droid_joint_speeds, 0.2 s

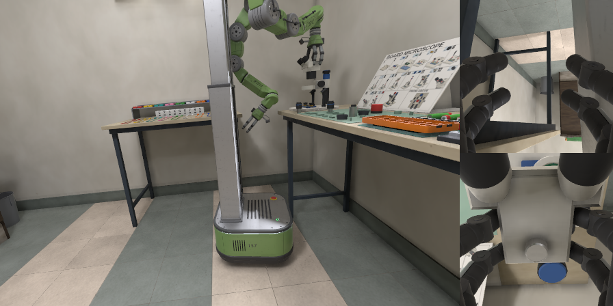R joints -49 14 56 45 113 156 62, 407 180 1087, -2 -1 -100, -18 98 -1, 51, tips 18 -33 146, 18 34 146, -18 34 146, -18 -34 146. L joints -9 -40 18 74 144 115 -126, -11 206 731, -67 8 -74, -11 -99 0, 50, tips 18 33 147, 18 -33 147, -18 -33 147, -18 33 147. Torso joints 846. Base. Camera 47 -1208 943, -13 96 -26, 99 11 -8

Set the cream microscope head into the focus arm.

[-0.13, 0.21, -0.33, 0.08, 0.13, -0.09, 0.23, 0.71, 0.000, 0.000, 0.000, 0.000, 0.000, 0.000, 0.000, 0.000, 0.000, 0.000, 0.000, 0.000, -0.04, 0.00, 0.00, 0.00, 0.02, 0.00, 0.03, 0.60, 0.000, 0.000, 0.000, 0.000, 0.000, 0.000, 0.000, 0.000, 0.000, 0.000, 0.000, 0.000, 0.001, 0.000, 0.000, 0.00]
